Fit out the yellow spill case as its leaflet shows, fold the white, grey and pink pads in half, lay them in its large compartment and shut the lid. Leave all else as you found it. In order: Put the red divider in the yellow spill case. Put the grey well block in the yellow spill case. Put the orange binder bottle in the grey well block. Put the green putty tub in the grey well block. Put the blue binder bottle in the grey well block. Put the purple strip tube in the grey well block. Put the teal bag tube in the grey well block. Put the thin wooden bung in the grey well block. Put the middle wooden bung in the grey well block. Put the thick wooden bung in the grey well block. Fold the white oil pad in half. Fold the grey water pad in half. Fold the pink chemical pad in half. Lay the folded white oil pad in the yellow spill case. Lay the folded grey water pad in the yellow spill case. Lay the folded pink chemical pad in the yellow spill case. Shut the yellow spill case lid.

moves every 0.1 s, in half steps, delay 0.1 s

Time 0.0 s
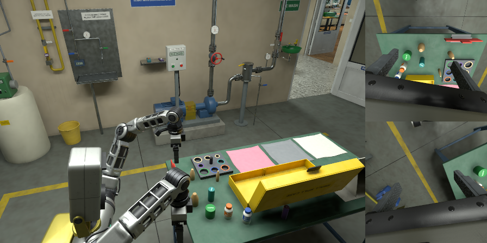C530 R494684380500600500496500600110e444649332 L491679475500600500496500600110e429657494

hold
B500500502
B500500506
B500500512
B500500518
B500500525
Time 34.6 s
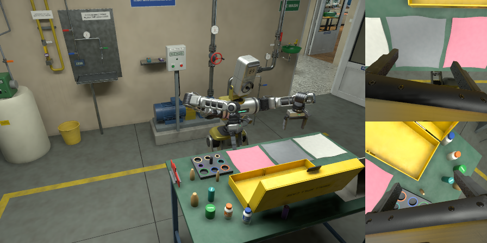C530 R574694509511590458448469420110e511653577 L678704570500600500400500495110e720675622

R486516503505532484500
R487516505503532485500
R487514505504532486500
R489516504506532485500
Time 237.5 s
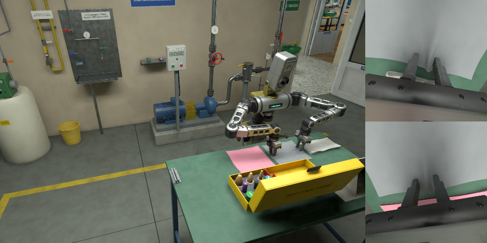C530 R658762581510599502526500404029e580709577 L710763595490599497474500597031e781698625

L500506500500500500497
hold
R500504500500500500490 L502506499500500500490
hold
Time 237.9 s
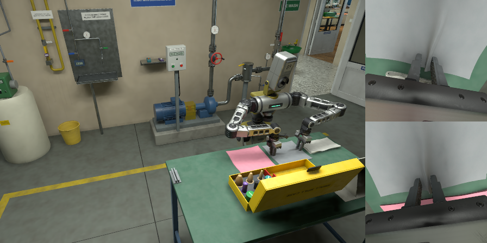C530 R658762581510599502526500404020e580709577 L710763595490599497474500597020e781698625

R501506502501500502497
hold
L501506497500500500494
R501504502502500499500 L501506497500500500494
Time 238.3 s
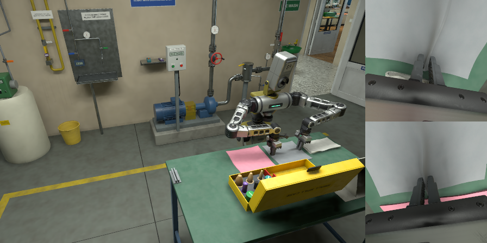C530 R658763581510600502526499403009e581709577 L710763595490599497474500597013e782698625

hold
hold
R501506502
hold
hold
hold
R501504502
hold
hold
R501506502
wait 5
R501504502
hold
R501506502
hold
L503504496
hold
L503506496
hold
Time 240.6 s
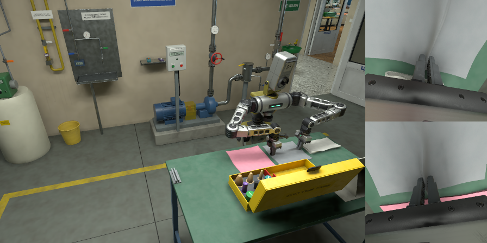C530 R658762581510599502526499403008e581709577 L710763595490599497474500597007e782698625

R501504502
hold
hold
R501506502
hold
hold
L503508496
hold
L503506496
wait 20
R501494502 L503494496
R499482503 L501482497
R498468505502500499495 L499470503
R497460511 L497462511500500500490
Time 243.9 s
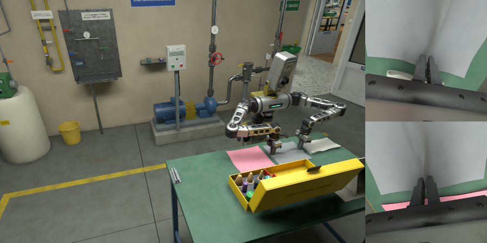C530 R658761581510599503526500403008e581708577 L710761595490599497474500597006e782697625

R495458516 L496458518
R494460522501500502500 L495460523
R495460523 L495460523
R494460526 L493460524
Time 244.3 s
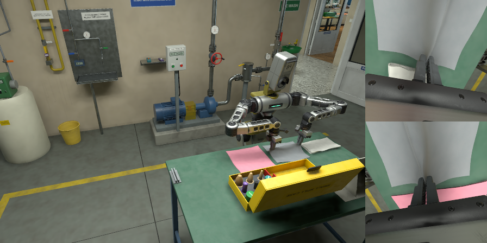C530 R657752585510599503526500403005e580704577 L710752598490599497474500597005e782693626

R493460524 L493460524
R493460524 L493460524
R496462525 L496462525
R495460523 L495462523
